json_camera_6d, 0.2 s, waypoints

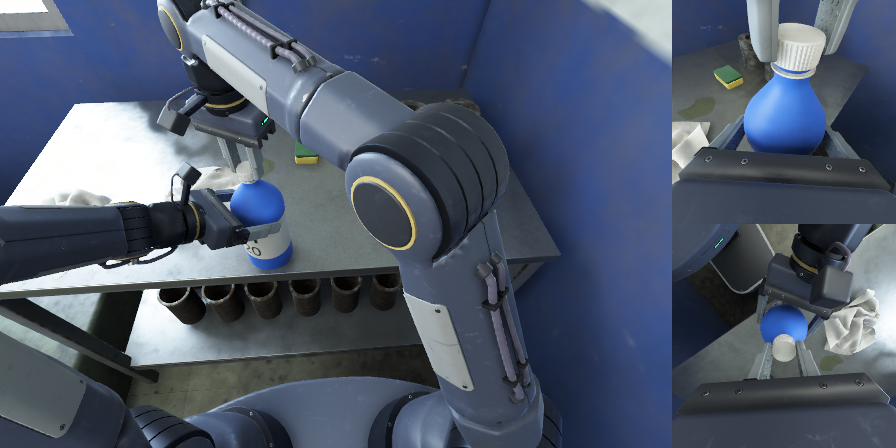R -148 -93 542, 0 60 80, -92 -32 24, 33. L -150 -25 628, 65 -16 74, 66 60 -45, 99. Camera 639, 0 -60 -80
{"right": {"position": [-0.148, -0.093, 0.542], "rotation": [-0.398, 0.735, -0.549, -0.917, -0.319, 0.238], "gripper": 0.033}, "left": {"position": [-0.150, -0.025, 0.628], "rotation": [0.372, -0.788, -0.491, 0.665, 0.595, -0.451], "gripper": 0.099}}

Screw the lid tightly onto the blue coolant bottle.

{"right": {"position": [-0.149, -0.092, 0.543], "rotation": [-0.749, 0.529, -0.400, -0.663, -0.602, 0.445], "gripper": 0.022}, "left": {"position": [-0.150, -0.026, 0.629], "rotation": [0.371, -0.790, -0.489, 0.666, 0.593, -0.453], "gripper": 0.087}}
